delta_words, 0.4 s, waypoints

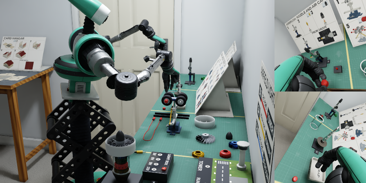R 153 493 1671, -1 100 -1, 42 1 91, 33, tips 15 23 125, 24 71 125, 6 71 125, -10 40 66, -22 40 59. L 144 395 2101, 1 100 0, -97 1 -23, 6, tips 15 -37 124, 24 -62 126, 6 -53 124, -10 -42 58, -22 -42 52. Base. Camera 617, -1 29 96, 100 2 0

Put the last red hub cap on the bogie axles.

R left 3 down 44 away 1 ccw 10 open 1t500500499i500500500m500500500r500501499l501500499 L left 40 up 46 near 29 cw 13 close 6t501495498i499505499m500502499r500500500l500500500 B500500500
